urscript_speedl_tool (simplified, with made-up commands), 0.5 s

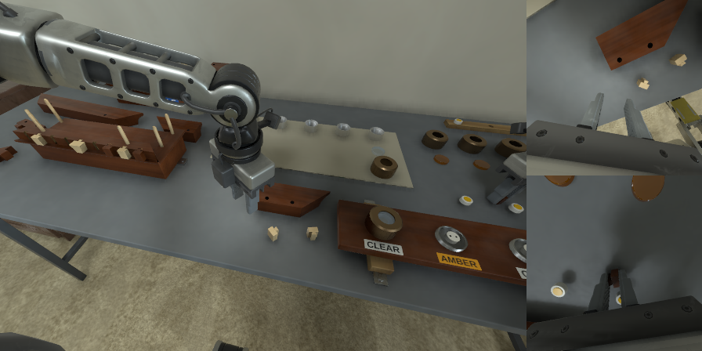R 551 408 326, 0 100 0, 99 0 17, 16. L -35 340 265, 0 100 0, 64 1 -77, 35. Base. Head 12 46. Camera 1227, 0 72 70, 100 0 0

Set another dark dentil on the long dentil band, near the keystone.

right: speedl(in_tool([0.000, 0.000, 0.000, 0.00, 0.00, 0.00]), a=5)
right: rq_move(255)
left: speedl(in_tool([0.057, 0.109, 0.046, 0.00, 0.00, 0.23]), a=5)
left: rq_move(174)
set_base([0.000, 0.000, 0.000])
set_head([0.00, 0.00])
